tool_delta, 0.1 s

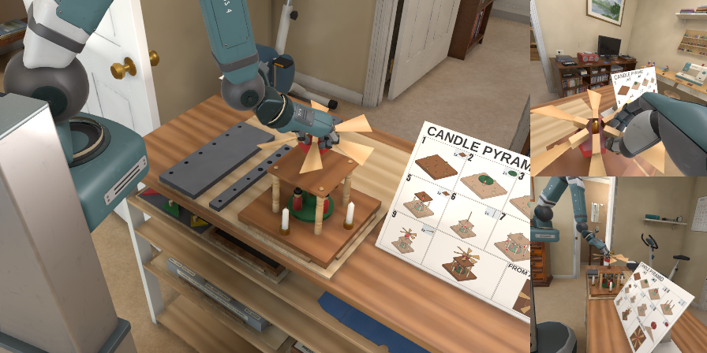R 98 587 843, 12 87 48, 98 -2 -21, 19, tips 15 30 125, 24 64 126, 7 64 126. Base. Camera 843, 0 63 78, 100 1 0

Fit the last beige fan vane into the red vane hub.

R501500498500500500499t500500499i500500500m500500500 B500500500
